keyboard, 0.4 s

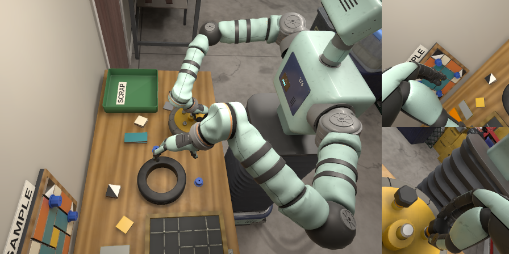R 119 888 645, 1 100 -1, 99 -1 13, 21, tips 13 22 105, 20 57 105, 5 56 106. L 14 588 304, 0 100 0, 100 0 7, 81, tips 13 10 103, 20 -89 104, 5 -89 105. Base. Camera 1898, 7 83 56, 100 -9 0

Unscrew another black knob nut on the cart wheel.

R> d1 s1 q33 x14 thumb 0 -11 4 index 1 5 1 middle 0 7 2
